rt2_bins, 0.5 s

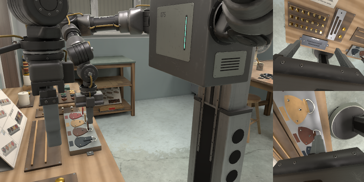R 381 -214 57, 0 0 -100, -100 4 0, 0. L 535 250 272, 0 0 -100, 0 -100 0, 110. Base. Camera 539 655 450, -38 -88 -29, -92 39 1

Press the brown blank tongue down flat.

0 139 127 122 128 128 128 255 128 128 128 128 128 128 0 128 128 128
